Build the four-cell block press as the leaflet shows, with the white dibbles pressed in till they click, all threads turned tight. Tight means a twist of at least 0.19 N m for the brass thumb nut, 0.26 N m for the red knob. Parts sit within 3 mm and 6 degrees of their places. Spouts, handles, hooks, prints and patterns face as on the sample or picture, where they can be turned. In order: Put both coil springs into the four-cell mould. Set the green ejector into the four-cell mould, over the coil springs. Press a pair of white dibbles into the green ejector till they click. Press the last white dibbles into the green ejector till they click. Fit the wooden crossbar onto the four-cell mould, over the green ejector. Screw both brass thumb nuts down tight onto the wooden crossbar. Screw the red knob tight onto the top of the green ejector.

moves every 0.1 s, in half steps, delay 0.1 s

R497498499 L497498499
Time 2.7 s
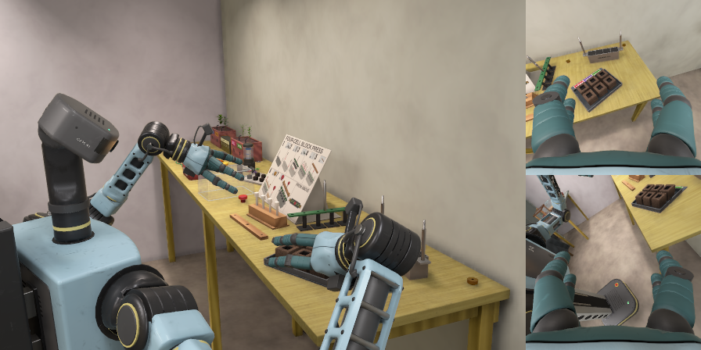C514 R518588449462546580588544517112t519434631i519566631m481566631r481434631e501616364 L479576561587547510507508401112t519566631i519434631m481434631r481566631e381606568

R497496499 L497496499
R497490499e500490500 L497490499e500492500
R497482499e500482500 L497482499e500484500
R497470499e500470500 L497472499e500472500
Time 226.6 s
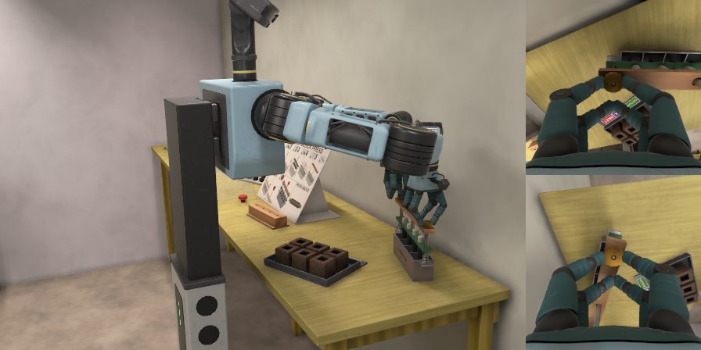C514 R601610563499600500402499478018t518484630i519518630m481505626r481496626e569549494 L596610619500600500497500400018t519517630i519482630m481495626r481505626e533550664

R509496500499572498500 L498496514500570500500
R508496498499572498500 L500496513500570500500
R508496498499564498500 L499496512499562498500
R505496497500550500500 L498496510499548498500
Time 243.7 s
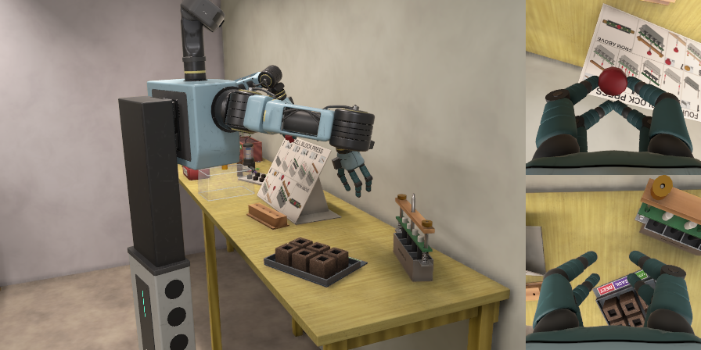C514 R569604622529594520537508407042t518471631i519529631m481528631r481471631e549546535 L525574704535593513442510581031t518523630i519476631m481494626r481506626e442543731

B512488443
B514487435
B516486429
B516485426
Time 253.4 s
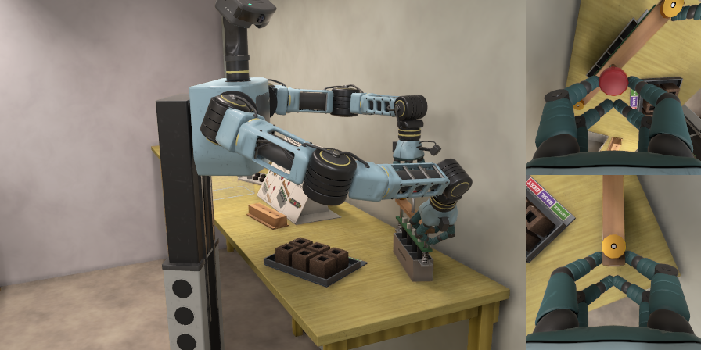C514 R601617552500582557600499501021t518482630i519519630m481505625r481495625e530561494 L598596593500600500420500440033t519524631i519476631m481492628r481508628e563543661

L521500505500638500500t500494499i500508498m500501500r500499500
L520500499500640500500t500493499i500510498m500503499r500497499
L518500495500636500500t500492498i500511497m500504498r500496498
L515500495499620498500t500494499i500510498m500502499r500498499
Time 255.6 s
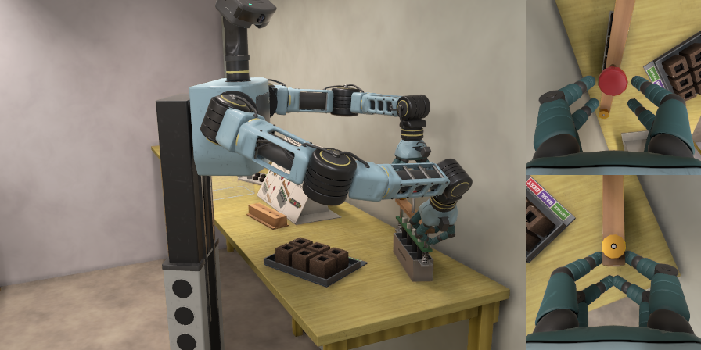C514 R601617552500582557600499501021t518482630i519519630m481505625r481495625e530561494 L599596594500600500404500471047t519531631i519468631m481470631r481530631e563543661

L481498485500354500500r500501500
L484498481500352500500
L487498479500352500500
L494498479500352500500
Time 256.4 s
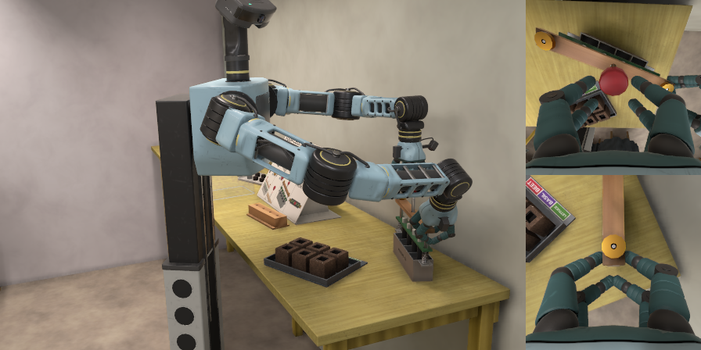C514 R601617552500582557600499501021t518482630i519519630m481505625r481495625e530561494 L597596587500600500547500412046t519531631i519469631m481469631r481531631e563545657

L516498487498352501500
L518498491498352501500
L521500496500352500500
L521500501500354500500
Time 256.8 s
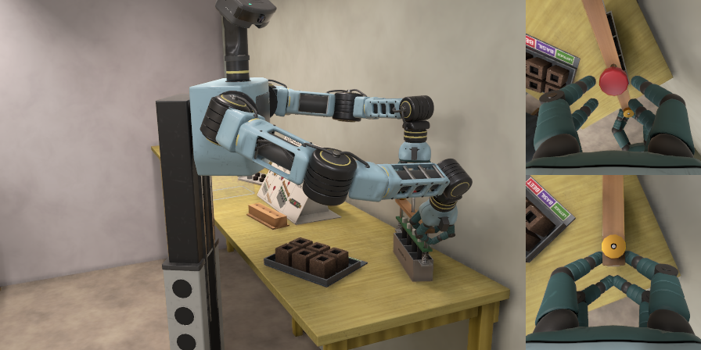C514 R601617552500582557600499501021t518482630i519519630m481505625r481495625e530561494 L600596585500600500598500480046t519531631i519469631m481469631r481531631e564546653

L520498508500354500500
Rt500530484i500454466 L518498513499354498500
L515498517499354498500
L512498519500354500500
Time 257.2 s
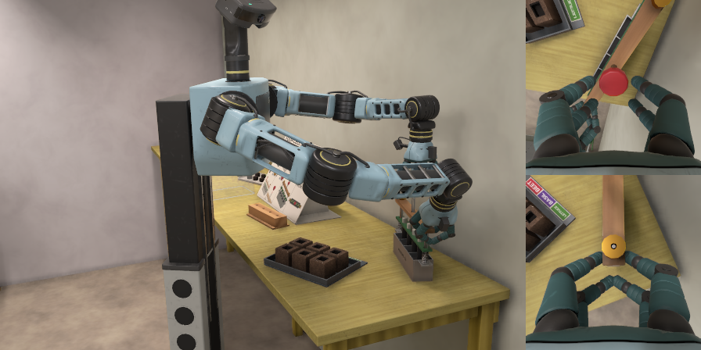C514 R601617552500582557600499501021t518482630i519519630m481505625r481495625e530561494 L604596586500600500578500562046t519531631i519469631m481469631r481531631e564547651

L508500521500352500500
L505500522500364500500
L501500520500386500500
L498498514500420500500
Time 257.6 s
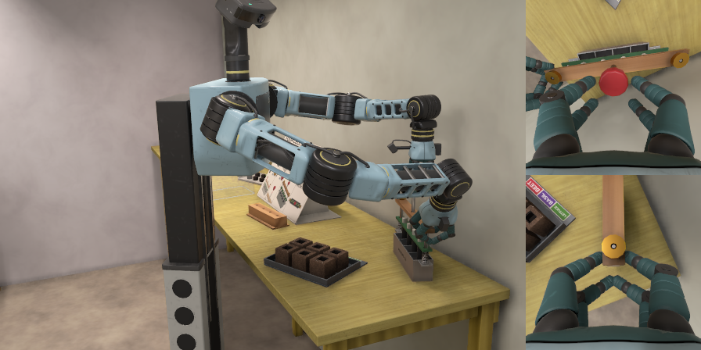C514 R601617552500582557600500501021t518482630i519519630m481505625r481495625e530561494 L605596589500600500505500600046t519531631i519469631m481469631r481531631e563548653

L497498508500456500500
hold
hold
hold
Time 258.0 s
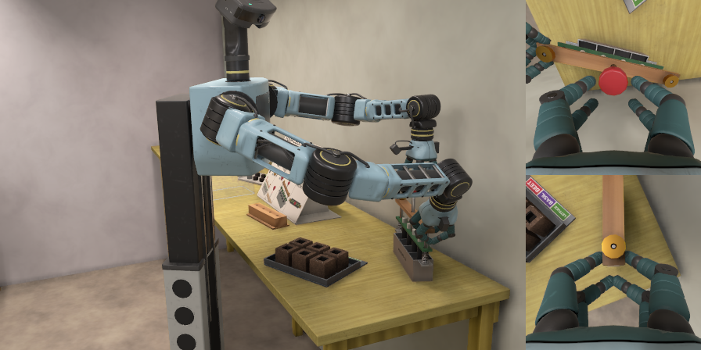C514 R601617552500582557600500501021t518482630i519519630m481505625r481495625e530561494 L606596590500600500478500598046t519531631i519469631m481469631r481531631e563549654

hold
Lt500490500i500510500m500510500r500490500
L496500502497500499500t500492499i500513498m500513498r500487498
Lt500497500i500504500m500503500r500497500
L496498502500504500500t500499500i500502500m500502500r500498500
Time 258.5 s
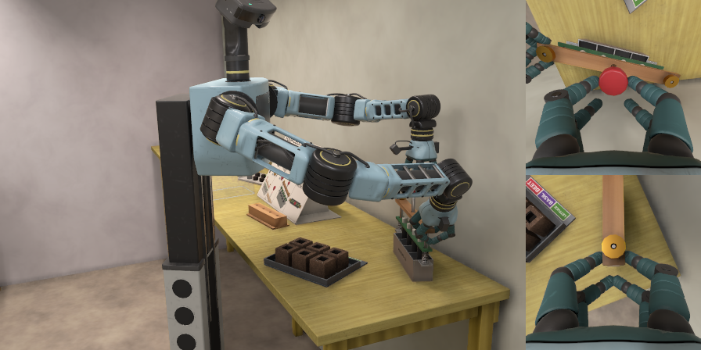C514 R601617552500582557600500501021t518482630i519519630m481505625r481495625e530561494 L605596590500600500478500598034t519525631i519475631m481478630r481522630e563549654

L496498497500526500500t500485496i500522493m500518494r500482494
L498498492500556500500t500473489i500540480m500537481r500463481
L495500487500594500500t500467483i500548469m500542472r500458472
L494500483500622500500t499470485i500544472m500525483r500475483
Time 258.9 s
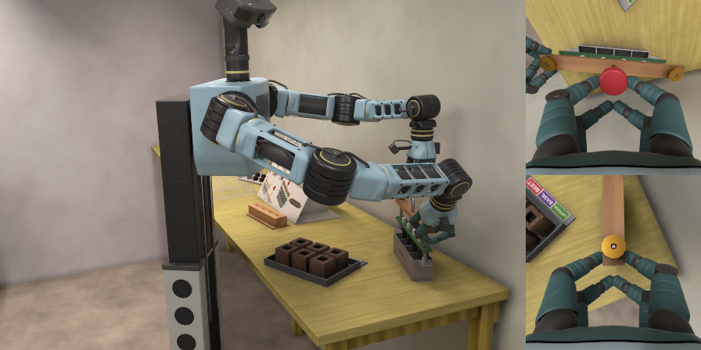C514 R601617552500582557600500501021t518482630i519519630m481505625r481495625e530561494 L605596589500600499498501600030t519523630i519476631m481495624r481505624e563549654

L488498481501638497500t499472488i500542477m500519488r500480488
L486498480501644497500t500476491i500538481m500516492r500484492
L481498485501646497500t500478492i500535483m500513493r500487493
L478500488500648500500t500480493i500533486m500511495r500489495
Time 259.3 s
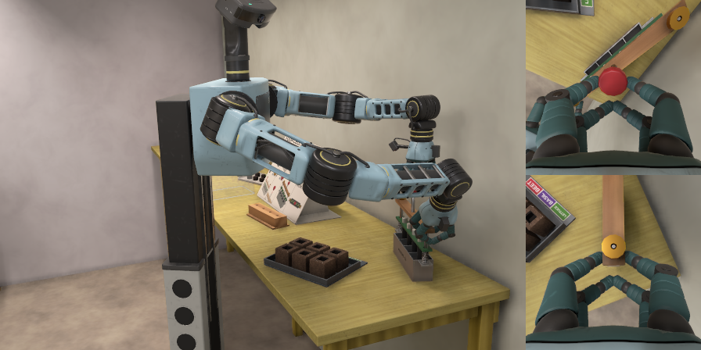C514 R601617552500582557600500501021t518482630i519519630m481505625r481495625e530561494 L604596585501600500579500562030t519523630i519476631m481495625r481505625e564547652

L475500495500648500500t500482494i500529488m500508496r500492496
L475500499500648500500t500484495i500526490m500505498r500495498
L475500504501646497500t500486496i500524492m500503499r500497499
Rt501530485i499454465 L476500510501646497500t500487497i500522493m500502500r500498500
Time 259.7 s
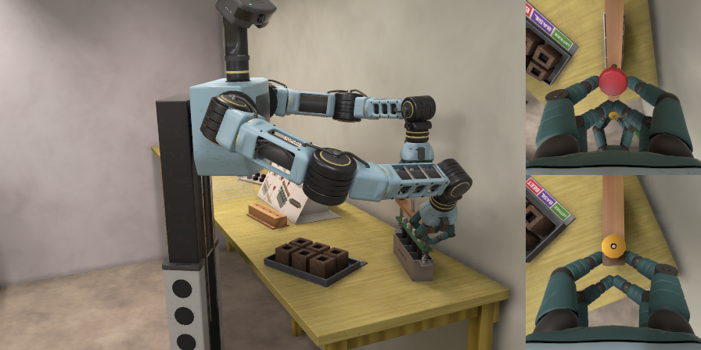C514 R601617552500582557600500501021t518482630i519519630m481505625r481495625e530561494 L600596585500600499599500489031t519523630i519476631m481494626r481506626e564546652

L478500513500646500500t500487497i500520494m500501500r500499500
L480500519500648500500t500488497i500519494m500499500r500501500
L484500522500648500500t500489497i500516495m500498500r500502500
L489500523500648500500t500491498i500514496m500496501r500504501
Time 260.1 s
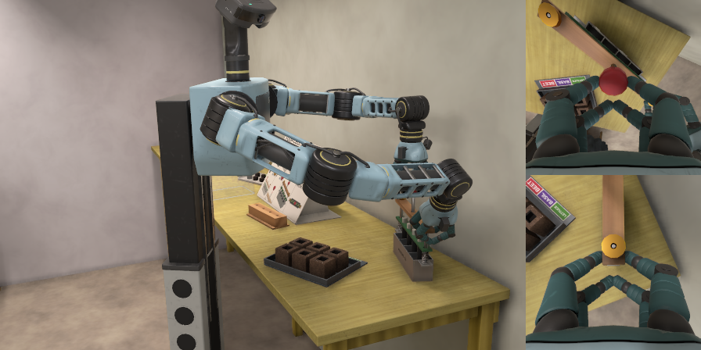C514 R601617552500582557600499501021t519482630i519519630m481505625r481495625e530561494 L597596587500600499555499417031t519524631i519476631m481493627r481507627e563545656

L495500525502646499500i500513496r500504501
L499500525502646499500t500490498i500516496m500499501r500501501
L503500523500646500500t500487497i500519494m500504499r500496499
L508500521500648500500t500486496i500521493m500506498r500494498
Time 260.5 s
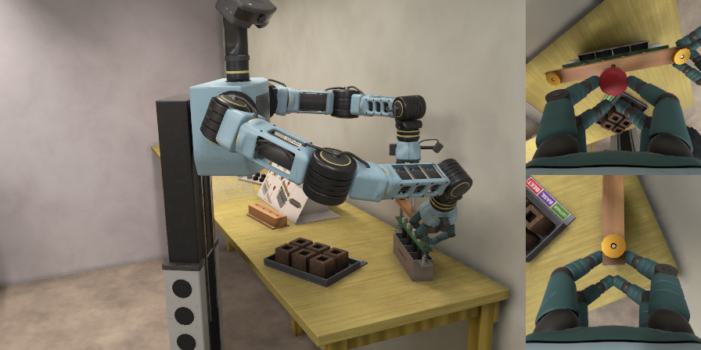C514 R601617552500582557600499501021t519482630i519519630m481505625r481495625e530561494 L596596591501600500461500408031t519523631i519476631m481491627r481509627e563544660

L512500519500648500500t500487496i500520493m500504498r500496498
L517500516500648500500t500490497i500516495m500498500r500502500
L519500511500646500500t500493499i500513497m500494502r500506502
L521500505502646499500t500494499i500511498m500493503r500507503
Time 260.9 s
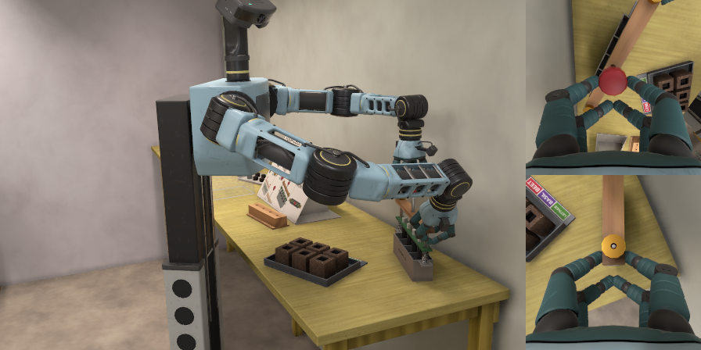C514 R601617552500582557600499501021t519482630i519519630m481505625r481495625e530561494 L599596594500600499408500461031t519523631i519476631m481492627r481508627e563543662

L521500501501648497500i500512497m500495502r500505502
L518500495501644497500t500492498i500514496m500499500r500501500
L514500493500626500500
L512500492500600500500m500502499
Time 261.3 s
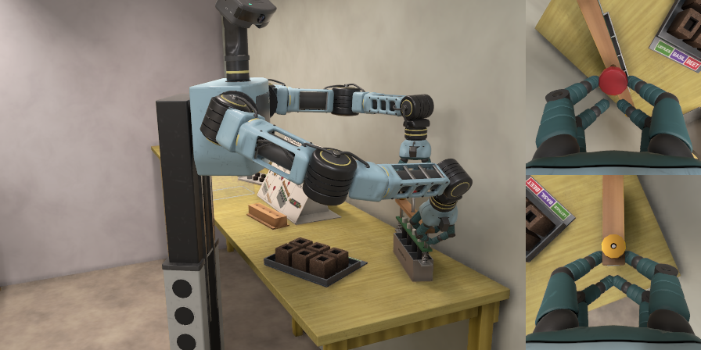C514 R601617552500582557600499501021t519482630i519519630m481505625r481495625e530561494 L603596593500600500415500552032t519524631i519476631m481487628r481513628e563542659

L506500495500562500500t500490497i500516495m500503499r500497499
Lt500489497i500517495m500504499r500496499
hold
hold
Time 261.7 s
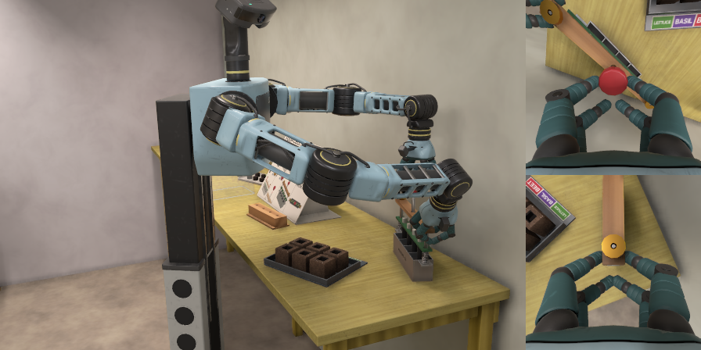C514 R601617552500582557600499501021t519482630i519519630m481505625r481495625e530561494 L604596592500600500432500573031t519523631i519476631m481490628r481510628e563542658

Lt499491497i500515495m500499500r500501500
Lt499492498i500513496m500497501r500503501
Lt500496499i500507498m500498500r500502500
L496500502501502497500t501500500i500501500m500501500r500499500
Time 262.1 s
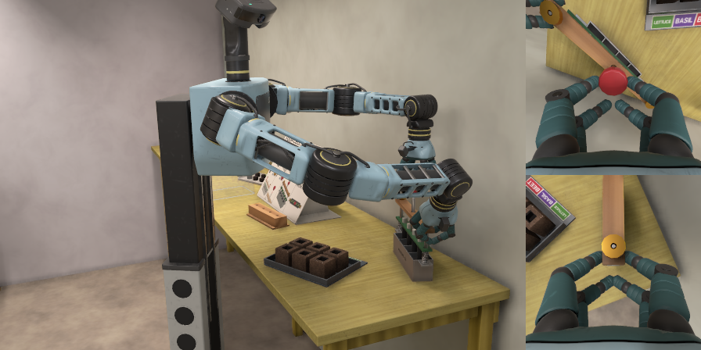C514 R601617552500582557600499501021t519482630i519519630m481505625r481495625e530561494 L604596592500600500432500573032t518524631i519475631m481490628r481510628e563542658

L495500503502488499500t501502500i500498500m500499500r500501500
L492500506502462499500t500504500i500496500m500497500r500503500
L488500508500426500500t500509500i500491500m500485502r500515502
L483500511499392498500i500491500m500483503r500517503
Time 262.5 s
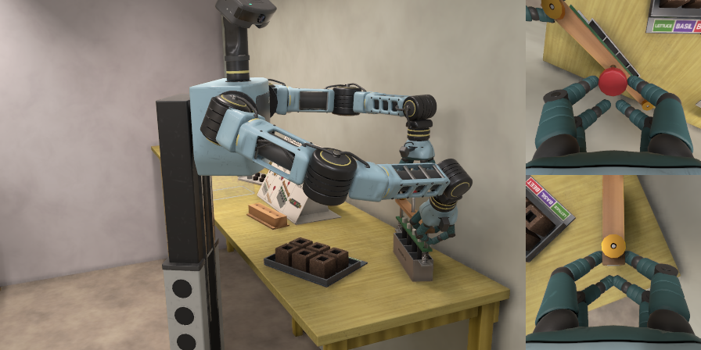C514 R601617552500582557600499501021t519482630i519519630m481505625r481495625e530561494 L604596593500600500423500564038t519527631i519472631m481488628r481512628e563542658

L478498509497368499500t500503500i500497500m500485503r500515503
L474498506498358501500i500501500m500491502r500509502
L473498500498354501500m500495501r500505501
L475498495500352500500m500497500r500503500
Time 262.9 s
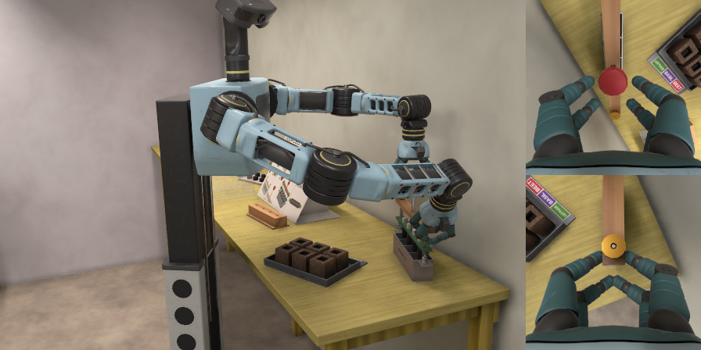C514 R601617552500582557600499501021t519482630i519519630m481505625r481495625e530561494 L600596594501600500400501493048t519532631i519467631m481472631r481528631e563543661

L477500489500352500500m500498500r500502500
L479500486500352500500
L483500484498354501500m500499500
L488498481497354499500
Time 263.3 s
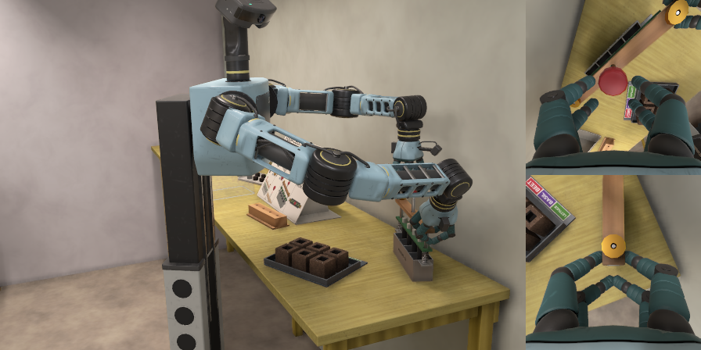C514 R601617552500582557600499501021t519482630i519519630m481505625r481495625e530561494 L597596592501600500442501419047t519532631i519468631m481470631r481530631e563544661

L492498479499354498500
L498498479500352500500
L503498479500352500500
L508498480498352501500
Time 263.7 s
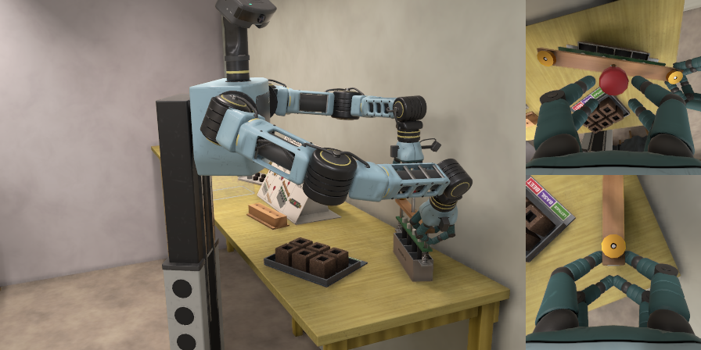C514 R601617552500582557600499501021t519482630i519519630m481505625r481495625e530561494 L596596588500600500526500403047t519532631i519468631m481469631r481531631e563545658

L512500483497354499500
L514500488499354498500
L516500492499354498500
L521498496500352500500
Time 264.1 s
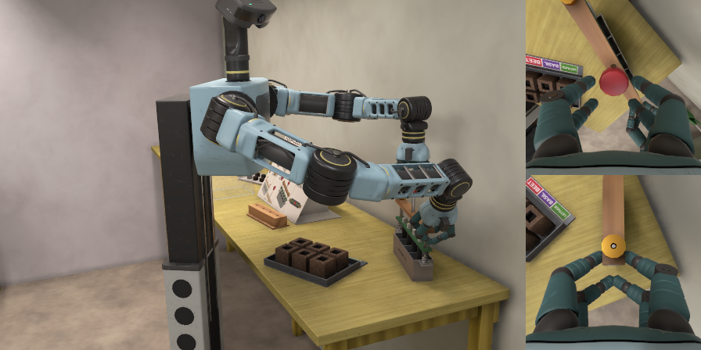C514 R601617552500582557600499501021t519482630i519519630m481505625r481495625e530561494 L599596585500600500591500458047t519532631i519468631m481469631r481531631e564546654

L521498501498352501500
L519498506500354500500
L517498512499354498500
L517498516499354498500
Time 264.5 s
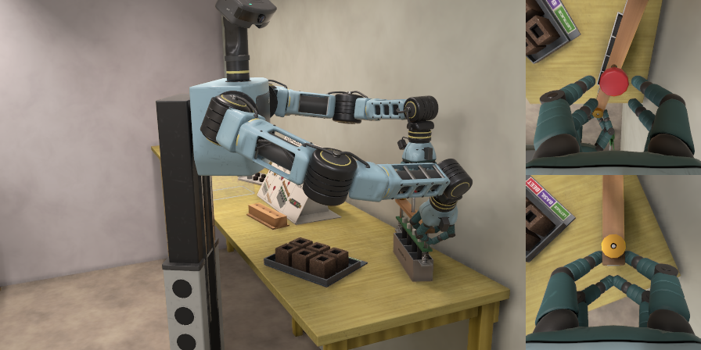C514 R601617552500582557600499501021t519482630i519519630m481505625r481495625e530561494 L603596585500600500590500543047t519532631i519468631m481469631r481531631e564547651

L513500521499352498500
Rt499530485i501454464 L507500523498352501500e500500509
L505498522498364501500e499500512
L501498520500386500500e498502510
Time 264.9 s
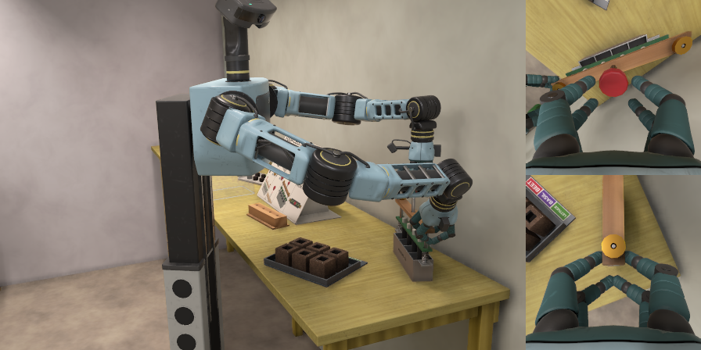C514 R601617552500582557600499501021t518482630i519519630m481505625r481495625e530561494 L605596588500600500524500597047t519532631i519468631m481469631r481531631e563548652

L497498513500420500500
L497498508500456500500
hold
hold
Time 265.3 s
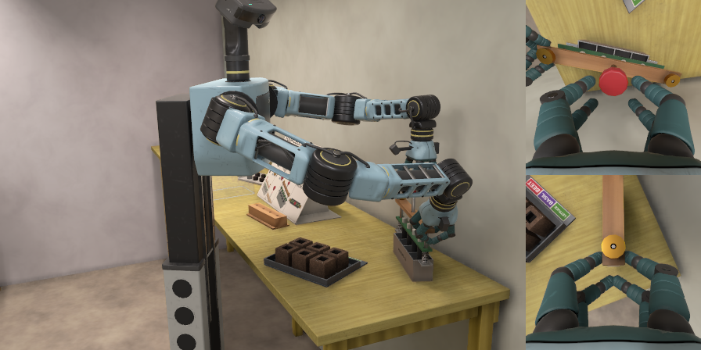C514 R601617552500582557600500501021t518482630i519519630m481505625r481495625e530561494 L605596590500600500479500598047t519532631i519468631m481469631r481531631e563549654

hold
hold
Lt499489500i500506500m500505500r500495500
hold
Lt500495500i500506500m500505500r500495500
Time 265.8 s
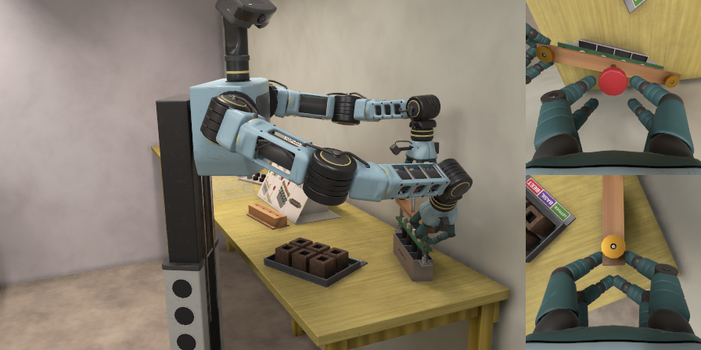C514 R601617552500582557600500501021t518482630i519519630m481505625r481495625e530561494 L605596590500600500479500598039t519526631i519471632m481471631r481529631e563549654

L496500502500504500500t500501500i500506500m500505500r500495500
L496500497500526500500i500501500m500505500r500495500
L498500492500556500500t500498500i500503499m500501500r500499500
L495498487500594500500t500485495i500522492m500519493r500481493
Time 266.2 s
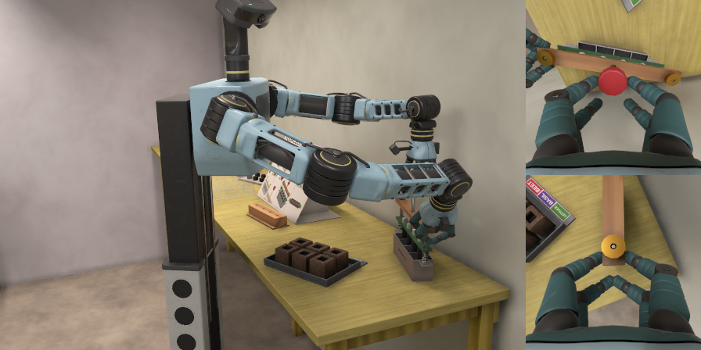C514 R601617552500582557600500501021t518482630i519519630m481505625r481495625e530561494 L605596590500600500487500599036t519525631i519473632m481477631r481523631e563549654

L494498483500622500500t500473489i500539481m500535482r500465482
L488498481500638500500t500467483i500548470m500542472r500458472
L484498481499644498500t500472487i500544475m500524485r500476485
L479498486499646498500t500475490i500539481m500516492r500484492
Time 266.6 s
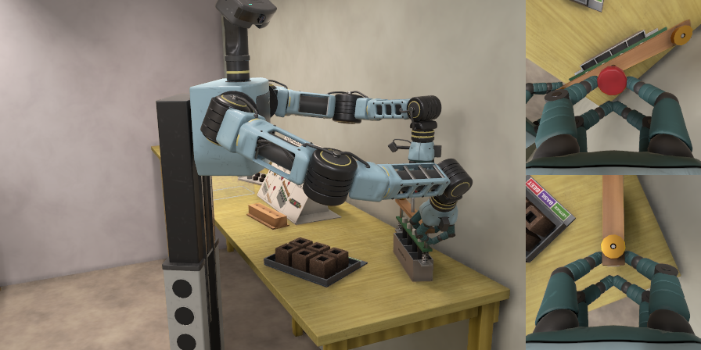C514 R601617552500582557600500501021t518482630i519519630m481505625r481495625e530561494 L605597587500600500555500584030t519521630i519475631m481495624r481505624e564547652

L477498489500646500500t500479492i500534485m500511495r500489495
L475498495502648499500t500481494i500531488m500508497r500492497
L475498499502648499500t500484495i500527490m500504498r500496498
L476498505500648500500t500487497i500523493m500501500r500499500
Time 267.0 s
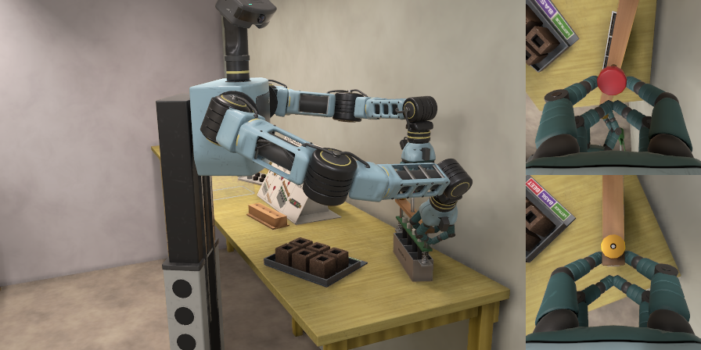C514 R601617552500582557600500501021t518482630i519519630m481505625r481495625e530561494 L601596584501600500599499511031t518522630i519475631m481494626r481506626e564546652

L477498512500646500500t500489497i500519494m500498501r500502501
L477498516500646500500t500491498i500515496m500495502r500505502
L479500520502646499500t500492498i500512497m500493502r500507502
L485500523502646499500t500493499i500510498m500492503r500508503
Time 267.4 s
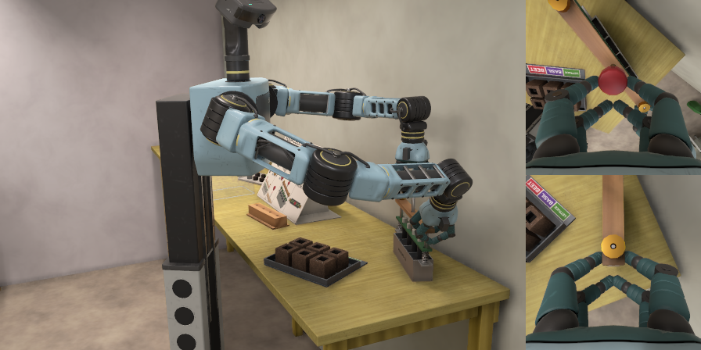C514 R601617552500582557600500501021t518482630i519519630m481505625r481495625e530561494 L598596586501600500572499431032t518523631i519475631m481491627r481509627e564545655

L488498526502646499500
L496498527501648502500t500490497i500514496m500500501r500499500
L500500527501648502500t500489497i500515496m500504499r500496499
L504500525500648500500i500514496m500503498r500497498
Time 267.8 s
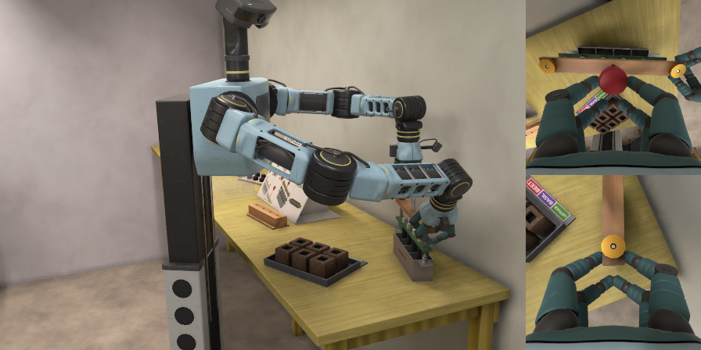C514 R601617552500582557600500501021t518482630i519519630m481505625r481495625e530561494 L596596590500600500492500400032t518523631i519475631m481486629r481514629e563544659

L507500523500646500500t500491498i500513497m500501500r500500499
L512500519502646499500t500492498i500511497m500498500r500502500
L516498514502646499500m500497501r500503501
L521498510502648499500
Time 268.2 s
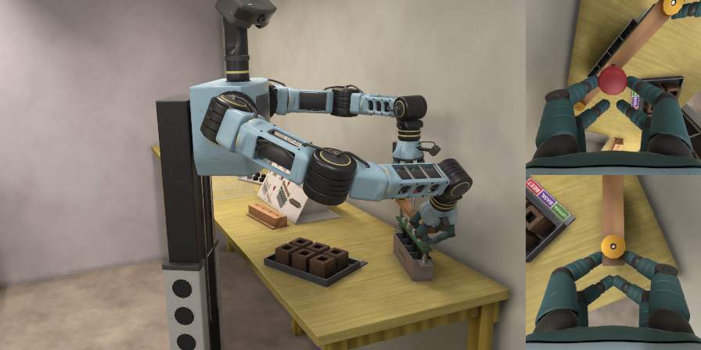C514 R601617552500582557600500501021t518482630i519519630m481505625r481495625e530561494 L598597593500600500418500442032t518523631i519475631m481487628r481513628e563543662

L521500505500648500500t500491498i500515496m500501500r500499500
L520500499500648500500t500489497i500517495m500504499r500496499
L520500495500644500500i500518495m500505498r500495498
L516498492502626499500i500517495m500503499r500497499
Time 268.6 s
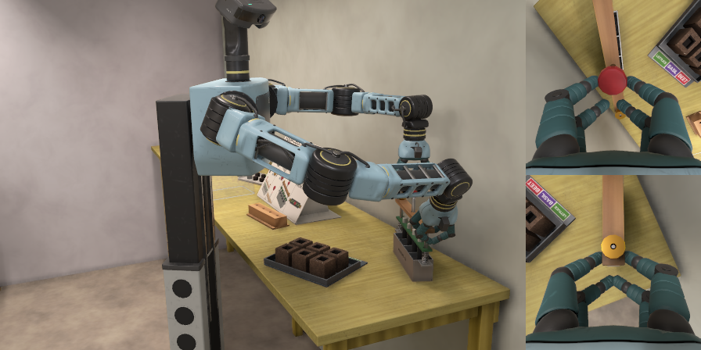C514 R601617552500582557600500501021t518482630i519519630m481505625r481495625e530561494 L602597594500600500403500526032t518523631i519475631m481488628r481512628e563542661

L512498492502600499500t500491497i500514496m500499500r500501500
L504498494500562500500t500492498i500512497m500496501r500504502
Lt500493499i500510498m500495502r500505502
hold
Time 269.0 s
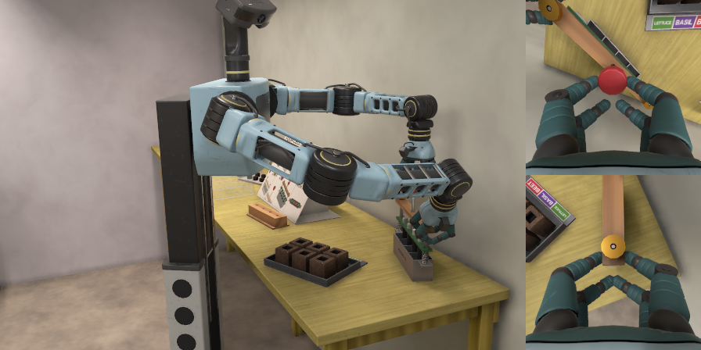C514 R601617552500582557600500501021t518482630i519519630m481505625r481495625e530561494 L604597593500600500431500573032t518523631i519475631m481488628r481512628e563542658

L498500501499502498500t500492498i500512497
Lt500493498i500511497
Lt500494499i500509498m500497501r500503501
Lt500495499i500508498m500496501r500504501
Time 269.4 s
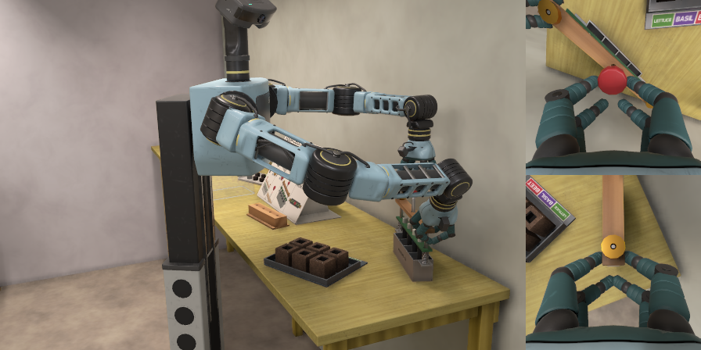C514 R601617552500582557600500501021t518482630i519519630m481505625r481495625e530561494 L604597593500600500433501574032t518523631i519474632m481485629r481515629e563542658

Lt500496499
Lt500496499i500506499m500498500r500502500
Lt500499500i500502500m500501500r500499500
L496500500501494502500t500501500i500499500m500501500r500499500
L493500504501472502500t500503500i500497500m500499500r500501500
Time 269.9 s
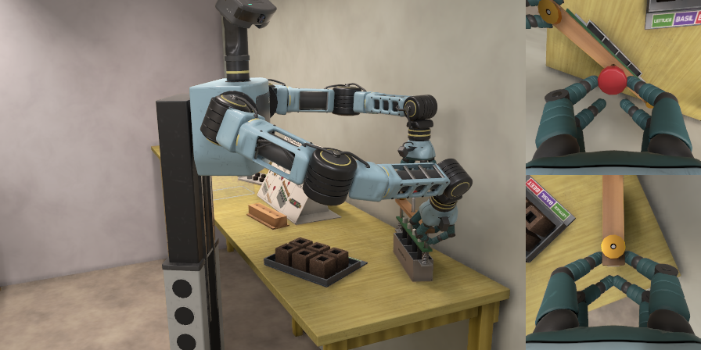C514 R601617552500582557600500501021t518482630i519519630m481505625r481495625e530561494 L604596593500600500433500574034t518524632i519474632m481482630r481518630e563542658

L489500505500444500500t500505500i500495500m500496500r500504500
L484498508502408499500t500509499i500491499m500488500r500512500
L480498510500380500500t500506500i500495500m500489501r500512501
L477498507500362500500t500503500i500500499m500491501
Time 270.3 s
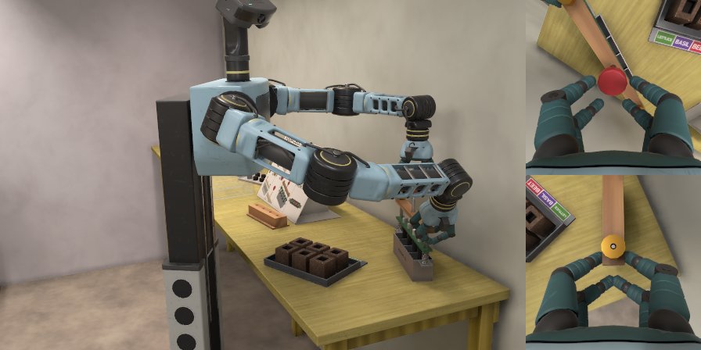C514 R601617552500582557600500501021t518482630i519519630m481505625r481495625e530561494 L603597593500600500410500544047t518531631i519467632m481476630r481524630e563542659

Rt501530485i499454463 L475498504500354500500r500505501
L474498497500352500500
L474498493500352500500t500499499i500501500
L478500487500354500500
